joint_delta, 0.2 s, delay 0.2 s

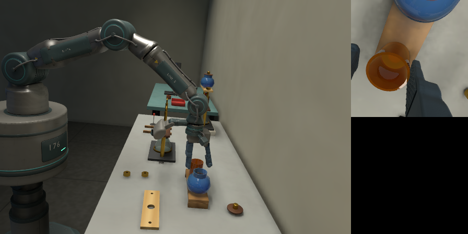R joints -8 61 69 0 50 -107, 712 99 83, -1 0 -100, -90 -43 0, 67. Torso joints 179. Base. Camera 886 -836 557, -25 92 -29, 95 29 10

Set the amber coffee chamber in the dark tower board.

R500501499500501500473 B500500500
